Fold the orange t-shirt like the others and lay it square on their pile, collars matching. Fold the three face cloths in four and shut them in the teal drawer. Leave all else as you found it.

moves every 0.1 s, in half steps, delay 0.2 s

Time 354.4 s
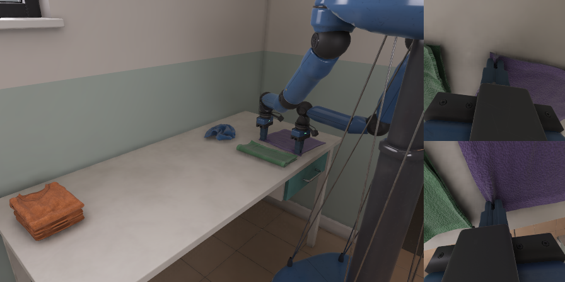C524 R612671604499600500578501563004e679615560 L574672647499600499566501575004e585591571

R509466505495498505500 L509466505493506505500
R513468506496498503500 L511466507493506505500
R515470508496498503500 L513470508496506503500
R515472510496498503500 L515472512496506503500
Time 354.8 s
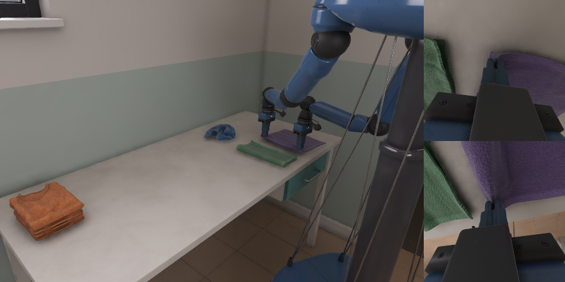C524 R614665605496600496576506564004e680615560 L576665648496600495569506572004e587589573

R513480510496498503500 L513478510496506503500
R509488505 L511486505
R506492503 L506492503500502502500
hold
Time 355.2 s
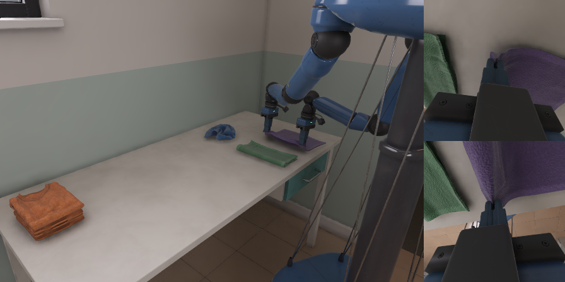C524 R617660608493600493575510565004e681615560 L579660650493599493572510569004e589586576

hold
hold
hold
B501498500
B504492500
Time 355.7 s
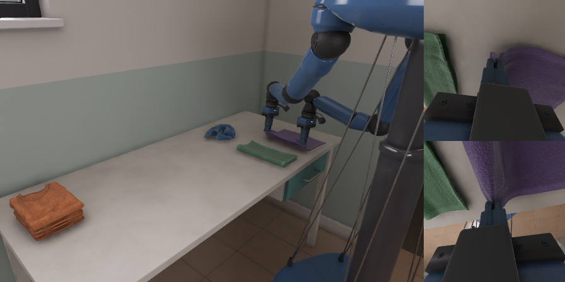C524 R617659608493600493575510565004e681615561 L579659650492599493572511569004e590586576

B509480500
B515467500
B520457500
R509504507498500504500 B523451500
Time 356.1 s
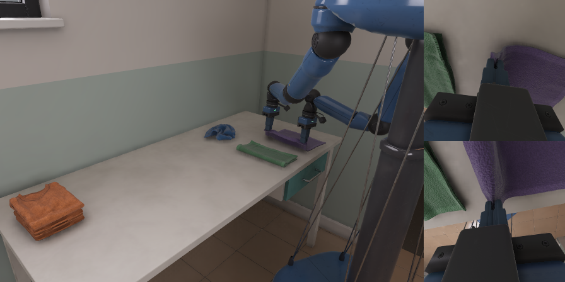C524 R619659610494600494575509565004e684615564 L582659652493600493572510569004e593586579

R505502505 L505502505 B524448500
B523451500
B520459500
B515470500
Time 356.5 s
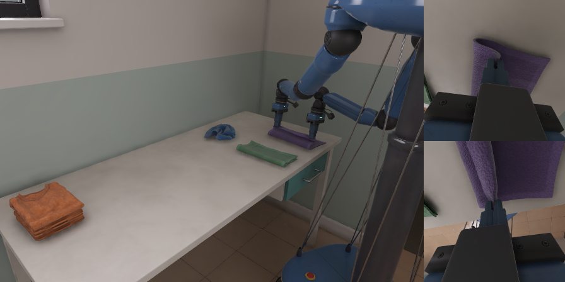C524 R636659628492599493575511565004e700615581 L599659671492599493572511569004e608586596

B508482500
hold
hold
hold
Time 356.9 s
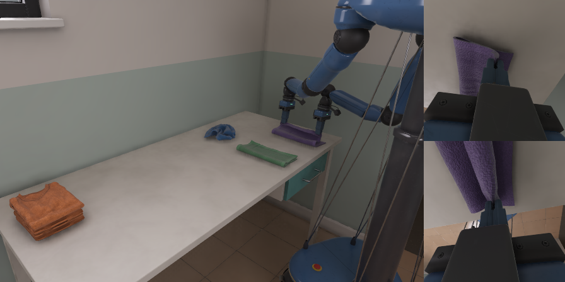C524 R647659641492599492575511565004e711615593 L610659683492599492572511569004e619586608

hold
hold
hold
hold
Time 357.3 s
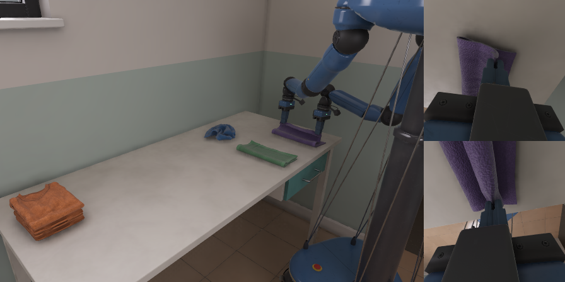C524 R646659639492599493575510565004e710615592 L608659681493599493572510569004e619586608

hold
hold
hold
hold
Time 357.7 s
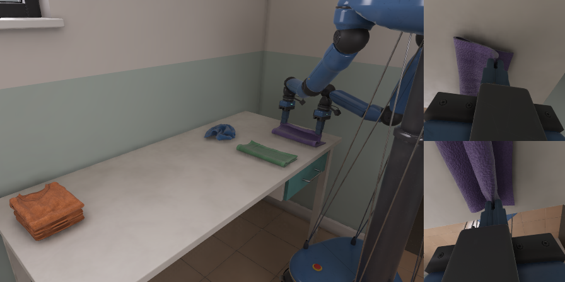C524 R647659640492599493575511565004e711615593 L609659683492599493572511569004e619586608

hold
R500502496498500502500 L500502496498500502500
R497504490 L499504490
R496508483498500504500 L498506484498500504500
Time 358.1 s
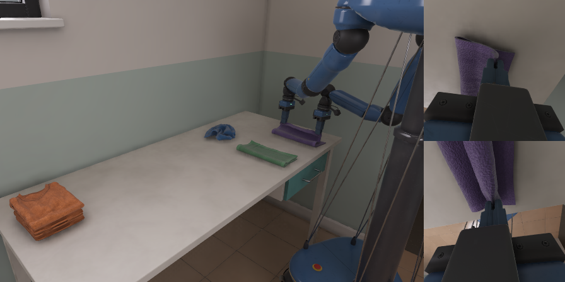C524 R647659640492599493575511565004e711615593 L609659682492599493572510569004e619586608

R496510481497500506500 L496508481495500505500
R498512484495500505500 L498512484495500505500
R500514488495500505500 L500512488495500505500
R501516492495500505500 L501516490493500505500
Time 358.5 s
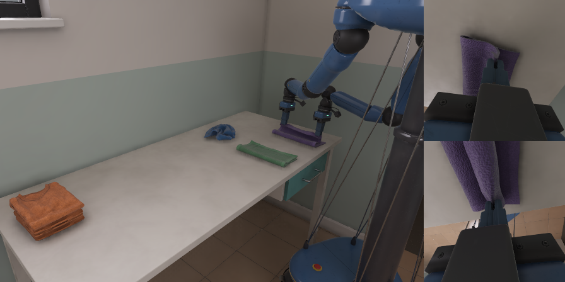C524 R646661637490599491575514565004e712615591 L608661679490599490571514569004e620588606

R501516492495500505500 L501516492495502505500
R499514494495500505500 L501514494498502504500
R499510496 L500512496498500502500
hold
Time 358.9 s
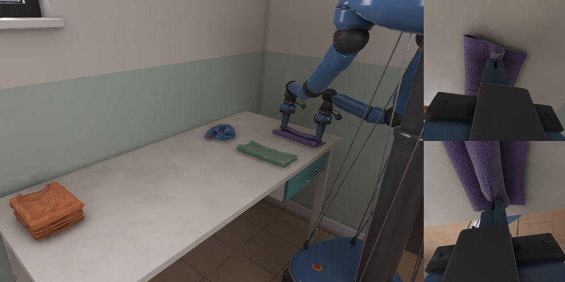C524 R646664635486598488575519564004e714616590 L608664677486598487571519568004e621587607

R502502500
hold
hold
R498488498 L498490500
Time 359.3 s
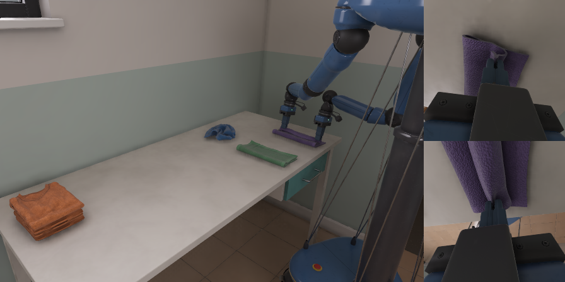C524 R646666634485598487574520564004e714616589 L608666677485598486571520568004e621586608

R497478496500500498500 L496478500
R495470495502500498500 L495470495502500498500
R491464493502498496500 L493466491502500496500
R487464490502498496500 L489466491502500496500
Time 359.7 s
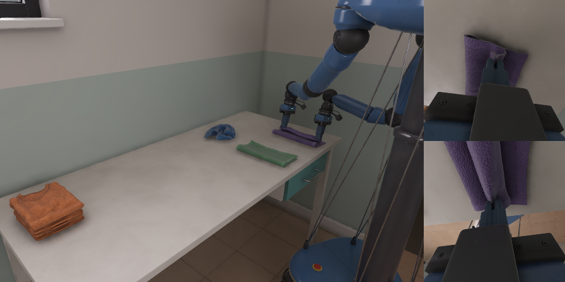C524 R645663634485598487574520564004e714616590 L608663677485598486571520568004e621587607

R487468488504500497500 L487468490502500496500
R486470486505500495500 L486470486504500497500
R482472484503500494500 L482472484505500495500
R478474479502500496500 L478476479503500494500
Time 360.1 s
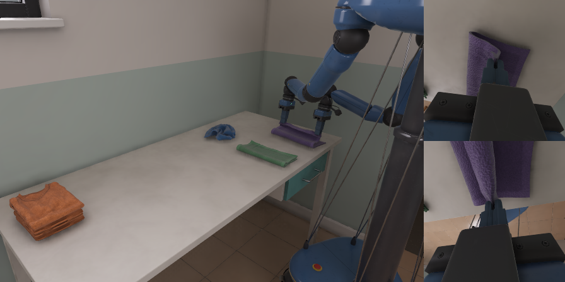C524 R643656632488599490574516565004e712615590 L606656675488599489571516568004e619592602

R476478479504500497500 L476478479502500496500
R482484482502500496500 L482484482504500497500
R488490486502500496500 L486490486
R493494493 L493496493
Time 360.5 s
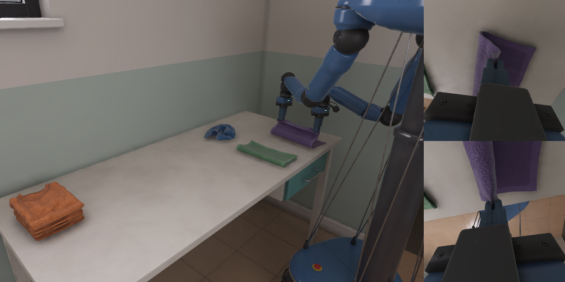C524 R638650628492599493575511565004e708615591 L601650671492599492572511569004e616597596

hold
hold
hold
L500498500
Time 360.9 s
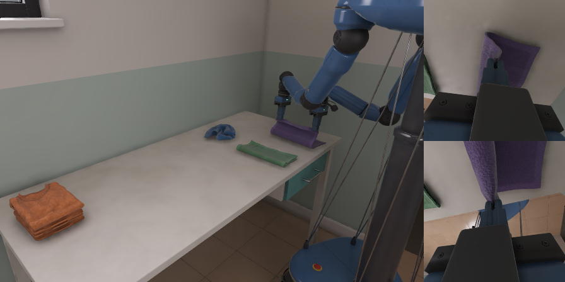C524 R636649626493600494575509565004e706614591 L599649669493600493572510569004e616598594

L498498500
hold
hold
hold
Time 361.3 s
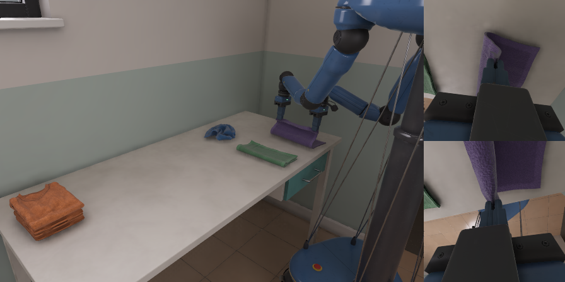C524 R637649626493600494575509565004e706614591 L599649669493600493572510569004e616598594

R504506502 L503504504
R509514505498500502500 L509512507
R513520510498500504500 L513520510498500502500
R514524514497500506500 L517524512496500503500
R516528514495502505500 L517526512495500505500
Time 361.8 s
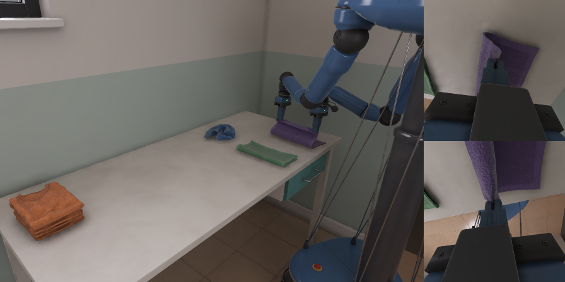C524 R637650627493599493575510565004e707615591 L600650670493600493572510569004e616598595

R517528512495500505500 L514528514497500506500
R515526512496500503500 L514526514498502504500
R515528512496500503500 L515526512496500503500
R514528514495500505500 L515526512495500505500
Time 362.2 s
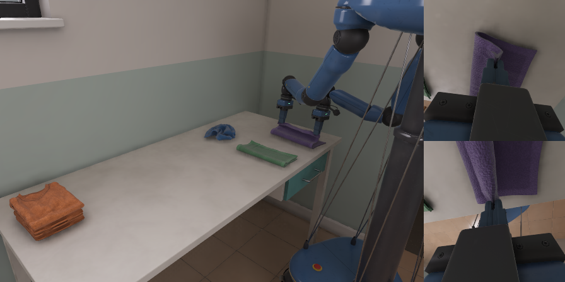C524 R641656630488599490575515565004e711615590 L603656673489599490571515569004e618595599

R515528512497500506500 L514528514495500505500
R515526512497500506500 L514528514495500505500
R515526512495500505500 L515526512
R511522509496500503500 L511520509498500504500
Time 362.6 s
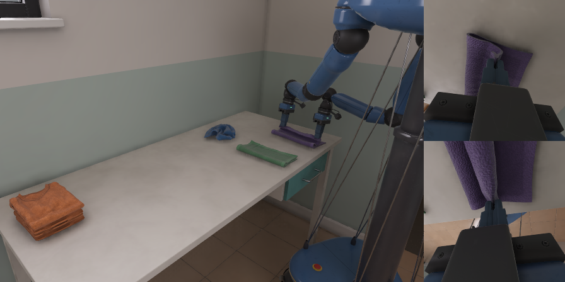C524 R644663633485598487574520564004e714616590 L607663676486598486570520568004e620589606

R507514505498500502500 L507514507
R502506502500500502500
hold
hold
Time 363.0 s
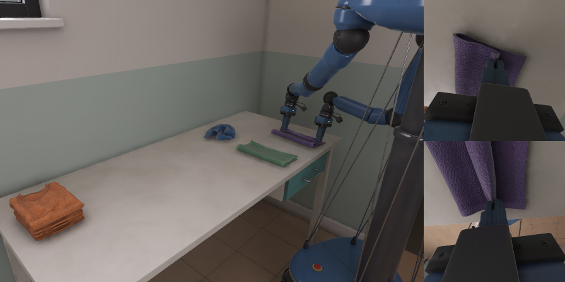C524 R647668635482597484574523564004e715616589 L609667678483597484570523568004e622580613

R506500503500500498500 L504502502500502500500
R509502507502500496500 L507504505502502498500
R509504509505500495500 L509502507505500495500
R507504507505500493510 L509504507505500493510
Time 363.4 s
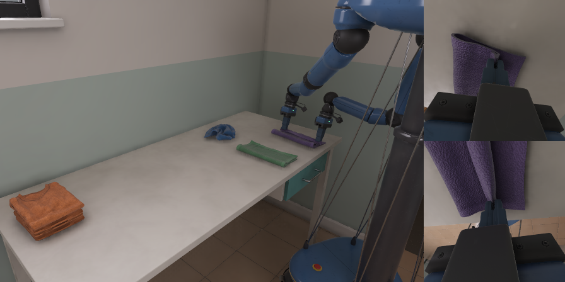C524 R647668635483597485574523564004e715616589 L610668678484597484570523567004e622578614

R504500502505500495508 L505502505505500495508
R502500500504500497520 L500500502504500497520
R504500502504500497500 L502500500
R505500505502500496532 L506500503502500496522
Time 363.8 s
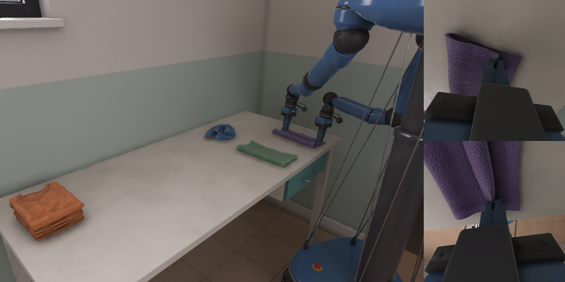C524 R649668637487598488575518564004e715616589 L611669680488598488571517568004e621580613

R507500507503500494500 L509500509505500495500
R509502509505500495528 L509500509507500495530
R511502507505500495500 L509500509507500495500
R511500507504500497500 L509502507
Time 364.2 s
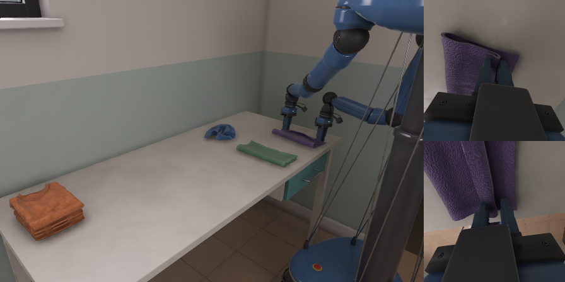C524 R650669638490599491575513565030e715616590 L612669680491599490572513568014e621582611

R509498507504500497500 L507500507502500496500
R507500505502500496500 L507498507502500496500
R504500502 L503500504
hold
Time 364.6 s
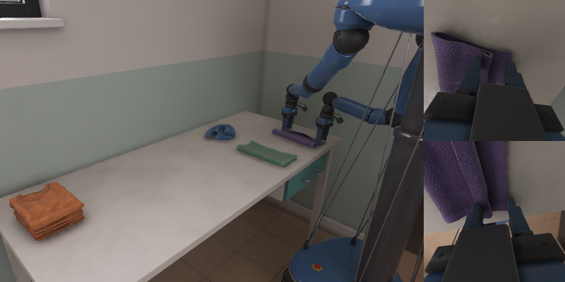C524 R652669640494600494576509565044e715616589 L614669682494600494572509569044e621582611

hold
hold
R503500504504500497500 L505498505504500499500
R509500511507500495500 L511498509507500495500
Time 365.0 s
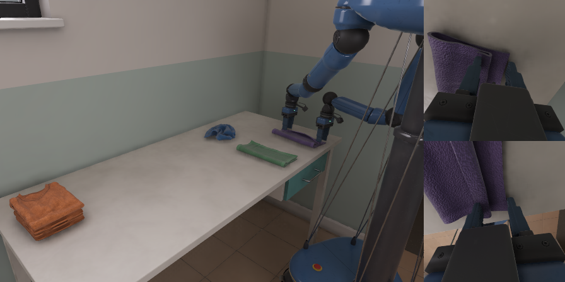C524 R652669640494600495576508565044e715616589 L615669683495600494572508569044e621582612

R512498516507500493500 L514500514509500493500
R518496520509500491500 L516498520509500491500
R518494520509500491500 L518496520509500491500
R518492520507500491500 L518492520507500493500
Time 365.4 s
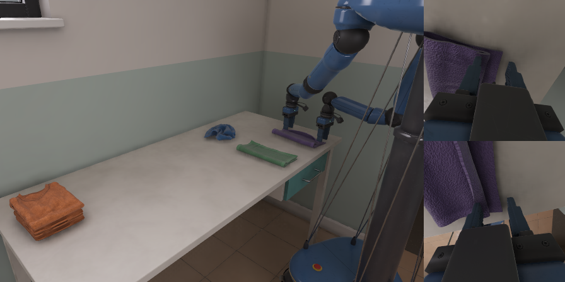C524 R655669643499600499576501565044e715616590 L617669685499600500572501569044e621583610

R516488518507500493500 L518490516507500493500
R514484514505500495500 L514484516507500495500
R511480511505500495500 L511480511505500495500
R507478509 L507476509
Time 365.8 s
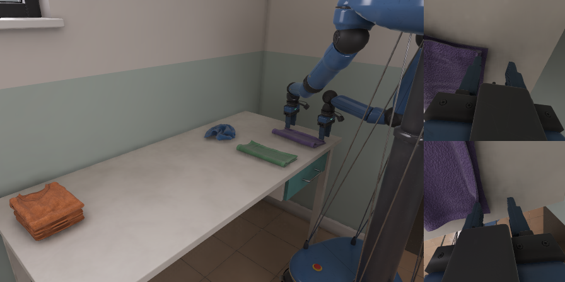C524 R659667647505600505576493565044e714616590 L621667690505600505572493569044e621583611

R502476502 L504476502
R500476500 L502476498
R498476498 L498476498
R498474498498500502500 L496474498498500502500
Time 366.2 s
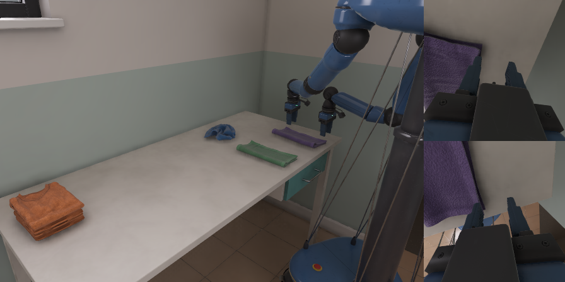C524 R660662648507600507575490565044e714616591 L623662691507600507572490569044e621584610

R497474496 L497474496
R495476495498500502500 L497476494498500502500
R497482494 L495482493
R497488496 L497486496
